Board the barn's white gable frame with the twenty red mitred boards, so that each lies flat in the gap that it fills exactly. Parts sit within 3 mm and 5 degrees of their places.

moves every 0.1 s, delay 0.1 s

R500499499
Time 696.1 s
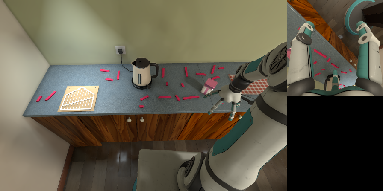C553 R608667355500600500400500506158t500410647i585472647m553573647r447573647l415472647e565538290

Ri502499499l498499499
Ri510497495l490497495
Ri519494489l481494489
Ri518494489l482494489
Ri516495489l484495489
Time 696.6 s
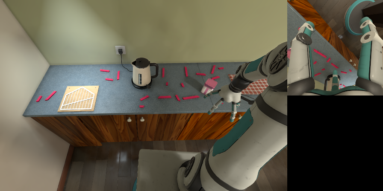C553 R608667355500600500400500506158t500410647i601467638m553573647r447573647l399467638e565538290

Ri512496491l488496491
Ri507498494l493498494
Ri504499496l496499496
hold
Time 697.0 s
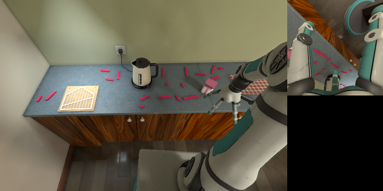C553 R608667355500600500400500506158t500410647i611464630m553573647r447573647l389464630e565538290

Rt500504500m498497500r502497500
Rt500507500m496494500r504494500
R500498499t500510500m494492500r506492500
Rt500510500m494492500r506492500
Rt500509500m494491500r506491500
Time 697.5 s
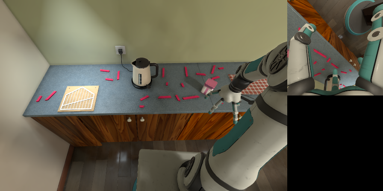C553 R608667355500600500400500506146t500419647i612464629m548566647r452566647l388464629e565538290

Rt500507500m494491500r506491500
Rt500505500m494491500r506491500
Rt500505500m493491500r507491500
R500499498t500506500m493491500r507491500
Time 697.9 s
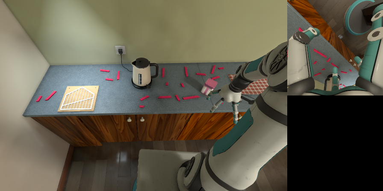C553 R607666355500600500400500506123t500428647i613464629m540555647r460555647l387464629e565538290

Rt500507500m493491500r507491500
R500499498t500508500m493491500r507491500
R500499498t500508500m493491500r507491500
Rt500509500m493491500r507491500
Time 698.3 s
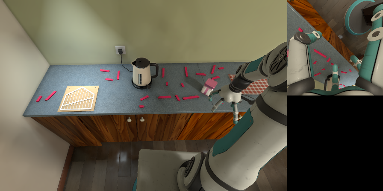C553 R607666355500600500400500506100t500437647i613464629m532545647r468545647l387464629e565538290

Rt500509500m493490497r507490497
Rt500508500m493490493r507490493
Rt500509499m493490489r507490489 B501499500
Rt500510499m494491488r506491488 B504494500
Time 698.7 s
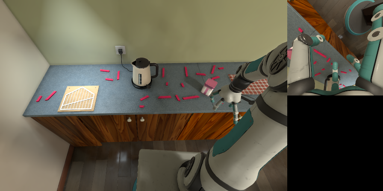C553 R607666355500600500400500506073t500447647i613464629m523532643r477532643l387464629e565538290

Rt500511496m494492492r506492492 B508487500
Rt500511492m494492496r506492496 B513479500
Rt500511489m494492499r506492499 B518472500
Rt500510490m497496500r503496500 B522466499
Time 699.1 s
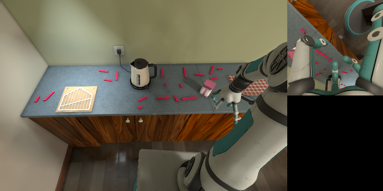C553 R608666355500600500400500506047t500461641i613464629m516522633r484522633l387464629e568538292

Rt500510494m497496500r503496500 B526461499
Rt500509497 B529455499
Rt500508499 B532451500
Rt500506500 B535447500
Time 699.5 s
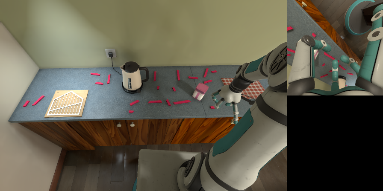C553 R608666355500600500400500506031t500473633i613464629m513518633r487518633l387464629e569538292

Rt500498499i500500501m499499499r501499499l500500501 B537444499
Rt500502500m500500499r500500499 B538442499
Rm501500500r499500500 B538441499
Rm501500500 B538441499
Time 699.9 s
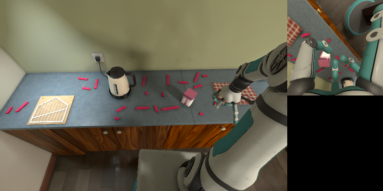C553 R607666355500600500400500506028t500476633i613463629m512517632r488517632l387463629e568538292

Rr500500501 B538442499
B537444499
B535446500
B533449500
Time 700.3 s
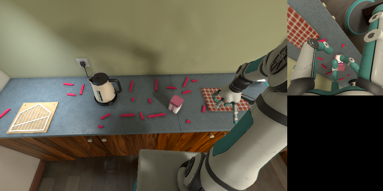C553 R607667355500600500400500506027t500478633i612464630m513517632r487517633l388464630e568538291

B530453499
B527458499
B523464500
B519471500
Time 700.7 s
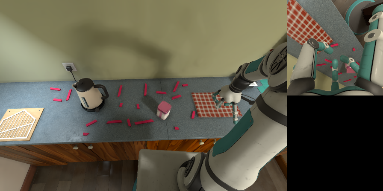C553 R607667355500600500400500506027t500478633i612464630m513517632r487517633l388464630e566538290

B515477500
B511484500
B506491500
hold
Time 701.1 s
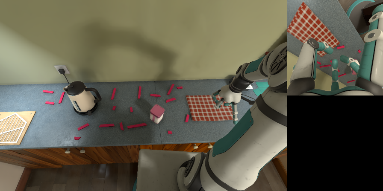C553 R607667354500600500400500506027t500478633i612464630m513517632r487517633l388464630e564538289

hold
hold
hold
hold
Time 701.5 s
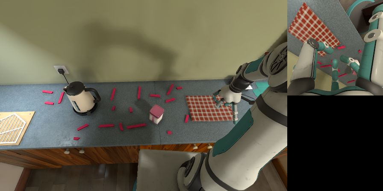C553 R608666355500600500400500506027t500478633i612464630m513517632r487517633l388464630e565538290

hold
hold
hold
R499494502
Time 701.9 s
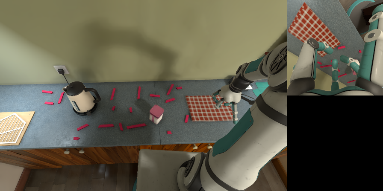C553 R607666355500600500400500506027t500478633i612464630m513517632r487517633l388464630e565538290

R496490507500501500500
R491492520500504500500l500500499
R485496534500508500500
R480500546500513500500
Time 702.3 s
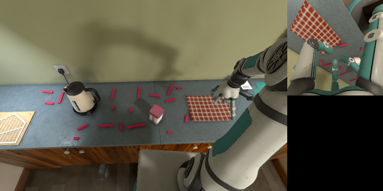C553 R604664364500600500401500512027t500478633i612464630m513517632r487517633l388464630e564539294

R477503554500517500500
R475506556500519500500l500500501
R475509556500521501500l499500500
R476512555500523501500
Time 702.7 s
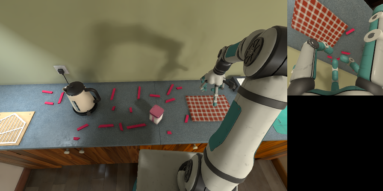C553 R593666388500600498408501539027t500478633i612464630m513517632r487517633l387463629e564547309

R477516555500524501500
R477521553500524501500
R477525551500524501500
R479531548501524500500
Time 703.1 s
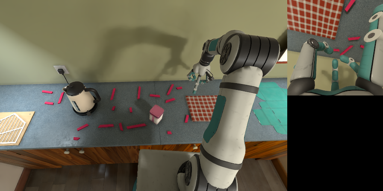C553 R583675411498600497428501569027t500478633i612464630m513517632r487517633l388464630e563562326

R481538544501524500500
R484545538501523501500
R487550533501522501500
R491555525501521501500
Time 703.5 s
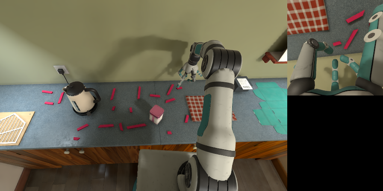C553 R576694429497600497456501590027t500478633i612464630m513517632r487517633l388464630e561585341

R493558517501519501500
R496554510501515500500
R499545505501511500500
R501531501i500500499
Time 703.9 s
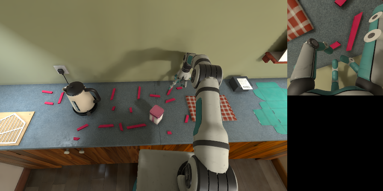C553 R573717434496600498478501597027t500478633i612464630m513517632r487517633l388464630e561606347

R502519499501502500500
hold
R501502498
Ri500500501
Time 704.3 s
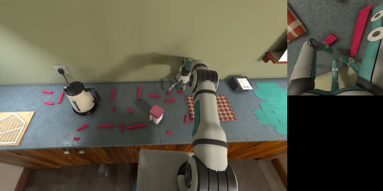C553 R573723435496600499479500598027t500478633i612464629m513517632r487517633l388464630e561610347

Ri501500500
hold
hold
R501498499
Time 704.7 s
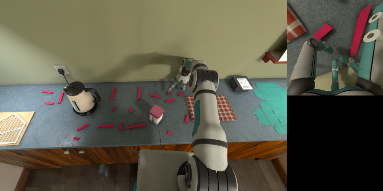C553 R573723434496600499479500598027t500478633i612464630m513517632r487517633l388464630e561609347

hold
hold
hold
R501492494
R501486487
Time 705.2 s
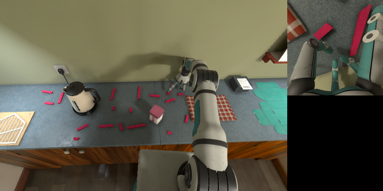C553 R573722434496600499479500598027t500478633i612464630m513517632r487517633l388464630e561608347

R501488472501498500500
R501496459500497500500
R502504464
R501511478500499500500
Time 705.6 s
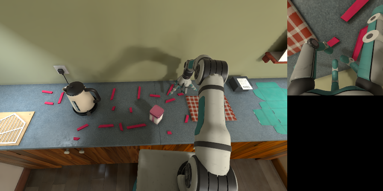C553 R574720421496600500477500597027t500478633i612464630m513517632r488517633l388464630e562592344

R500510490
R500504496
hold
hold
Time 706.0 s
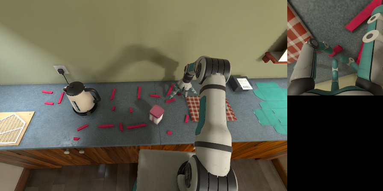C553 R574723418496600500476500597027t500478633i612464630m513517632r488517633l388464630e562592343

R501503499
R501507500
R501509500
R500506499
R500504498
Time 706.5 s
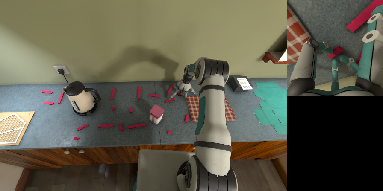C553 R574726418496600499476500597027t500478633i612464630m513517632r488517633l388464630e562595344

Rt500502500m499499501r501498500
R500500499t500505500m497497501r503496500
Rt500505500m497496500r503496500
R499499499t500505500m496496500r504495500
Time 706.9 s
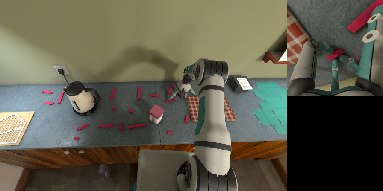C553 R574727418496600499476500597022t500481633i612464630m512516633r489515633l388464630e562595344

Rt500505499m496495499r504495499
Rt500501499m499499499r501499499
Ri500499500m500499498r500498497l500499500
R501499499i499500501l501500501
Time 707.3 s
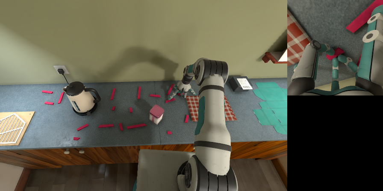C553 R574726418496600500476500597016t500483633i612464630m509513633r492513634l388464630e562595344

R500493499t500501499m501499499r499498499
R496485499i498501501r499499500l502501501
R485474501500503500500
R472467503500507500500
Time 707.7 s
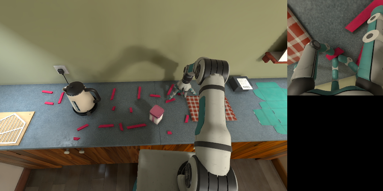C553 R572723418496600499477500597017t500483633i609464632m510513632r491513633l391464632e560590343

R456469503500510500500i498501502l502501502
R444476502500512501500
R439484500499513501500
R438489497499515500500
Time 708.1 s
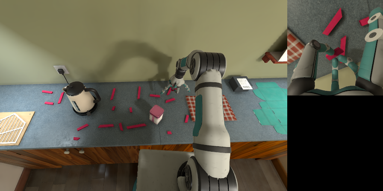C553 R552711420496600500492499600017t500483633i608465634m510513632r491513633l392465634e549583341

R437493493500516500500
R437496489500516501500
R439497484500517501500
R440498481500518500500
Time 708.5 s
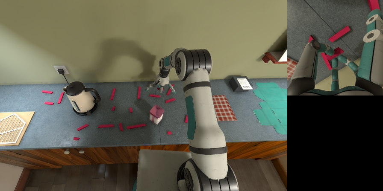C553 R524709417496600500516500599017t500483633i607466634m510513632r491513633l393466634e535579339

R441499476500518500500
R443499473500519501500
R445498469501519501500
R447499465500519501500
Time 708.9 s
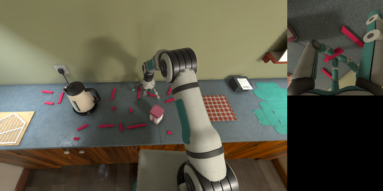C553 R499708407497600502543500590017t500483633i607466634m510513632r491513633l393466634e522575333

R448499462500519501500
R451499459500519501500
R453499456500518500500
R455499454500518500500
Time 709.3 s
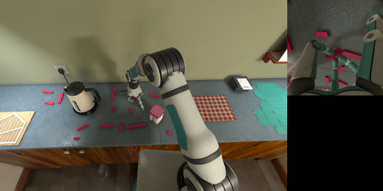C553 R476708390497600503566499575017t500483633i607466634m510513632r491513633l393466634e510571325

R457499452500518501500
R460498451499518501500
R462499449499516501500
R463499448500515501500
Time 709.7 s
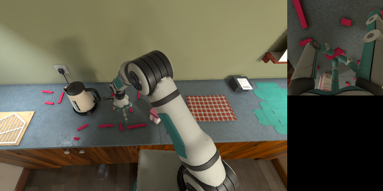C553 R458708370498600504584500555017t500483633i607466634m510513632r491513633l393466634e500567315

R464499446500515500500
R466499446500514500500
R471501450500511501500
R476503457499508501500
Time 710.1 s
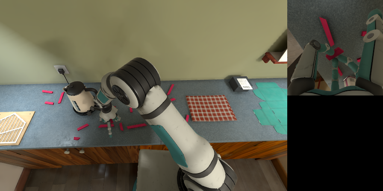C553 R442709347499600505593499536017t500483633i607466634m510513632r491513633l393466634e492565304

R484505470499505500500
R492507483
R498504493500501501500
hold
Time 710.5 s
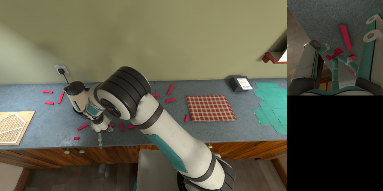C553 R436711336499600504595499530017t500483633i607466634m510513632r491513633l393466634e488566300

R501499500
hold
hold
hold
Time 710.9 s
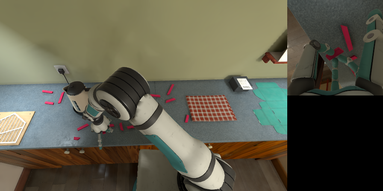C553 R436712336498600504595500530017t500483633i607466634m510513632r491513633l393466634e488567300

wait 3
B500501500
B500504500
B499508500
B498512500
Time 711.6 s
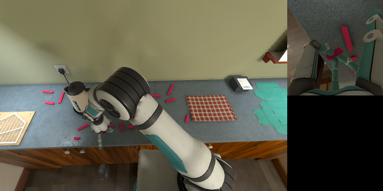C553 R435712336498600504595500530017t500483633i607466634m510513632r491513633l393466634e487567300

B498517500
R501499499 B498521500
B498524500
B497528500
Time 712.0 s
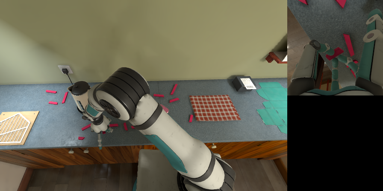C553 R436712336499600504595500530017t500483633i607466634m510513632r491513633l393466634e488567300

B497532500
B497535500
B496538500
B495541500
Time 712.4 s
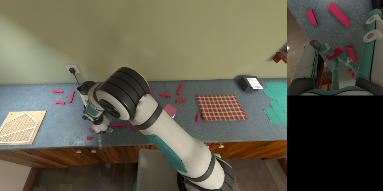C553 R436712336498600504595500530017t500483633i607466634m510513632r491513633l393466634e487567300

B495544500
B496546500
B495548500
B495550500
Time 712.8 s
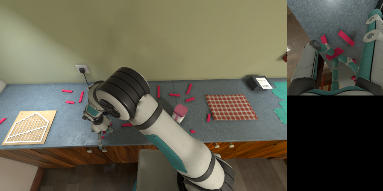C553 R436712336498600504595500530017t500483633i607466634m510513632r491513633l393466634e488567300

B495552500
B495553500
B494554500
B494555500
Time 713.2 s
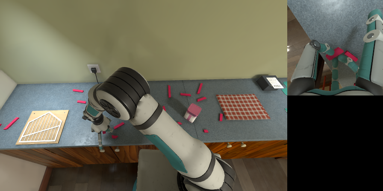C553 R436712336499600504595500530017t500483633i607466634m510513632r491513633l393466634e488567300

B494555500
B495555500
B495555500
B495554500
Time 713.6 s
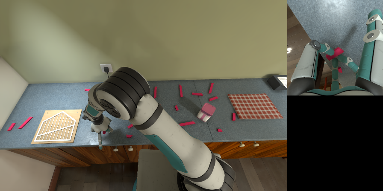C553 R436712336498600504595500530017t500483633i607466634m510513632r491513633l393466634e488567300

B494553500
B495551500
B495550500
B495548500
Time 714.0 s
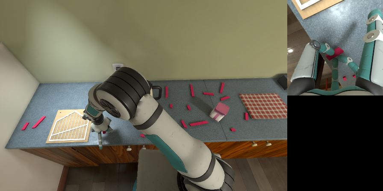C553 R436712336499600504595500530017t500483633i607466634m510513632r491513633l393466634e488566300

B495546500
B496543500
B496540500
B496537500
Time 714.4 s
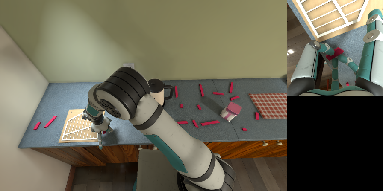C553 R436712336499600504595500530017t500483633i607466634m510513632r491513633l393466634e488566300

B496534500
B497531500
B498528500
B498524500
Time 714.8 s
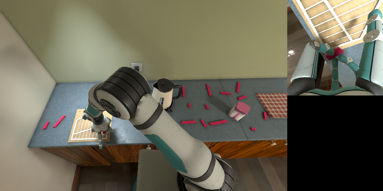C553 R436712336499600504595500530017t500483633i607466634m510513632r491513633l393466634e488566300

B498519500
B498515500
R502499499500500500500 B499511500
B499507500
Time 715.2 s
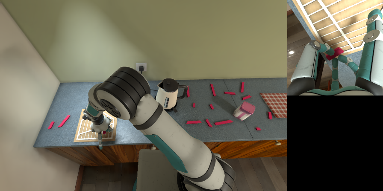C553 R436712336499600504595500530017t500483633i607466634m510513632r491513633l393466634e488566300

B500503500
hold
hold
hold
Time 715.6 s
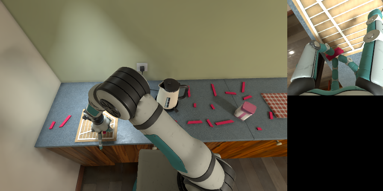C553 R436712336499600504595500530017t500483633i607466634m510513632r491513633l393466634e488567300

R500499499
hold
hold
hold
R496493498
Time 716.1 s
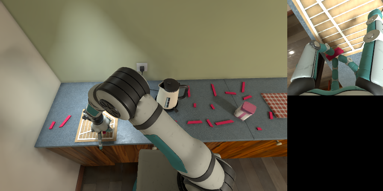C553 R436712336499600504595500530017t500483633i607466634m510513632r491513633l393466634e488567300

R487489497500502500500
R470493495500507500500
R455502492500513500500
R452516492500516500500
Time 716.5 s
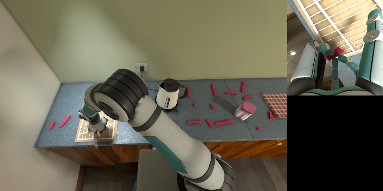C553 R426709335499600504597500523017t500483633i607466634m510513632r491513633l393466634e483571298

R459527493500515500500
R477527495500510501500
R492520498
R500510499500501501500
